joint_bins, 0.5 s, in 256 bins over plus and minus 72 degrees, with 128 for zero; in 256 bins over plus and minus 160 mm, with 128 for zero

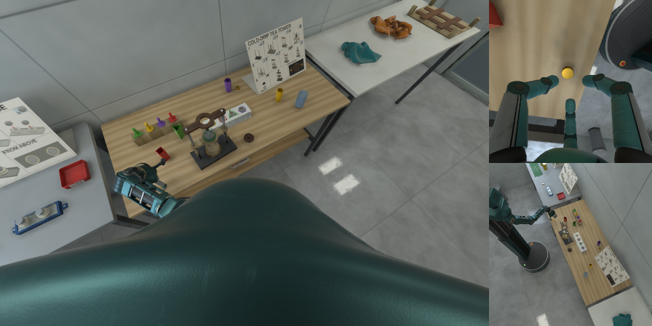R joints -65 27 60 -33 -63 -122, 338 424 78, 0 0 -100, -96 -27 0, 45, tips 0 -31 152, 27 15 152, -27 15 152. Torso joints 770. Base. Camera 91 4 883, 43 2 -90, 6 -100 0

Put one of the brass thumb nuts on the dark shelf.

129 135 100 121 145 141 78 128 128 128 128 128 128 128 128 128 128 128 128 128
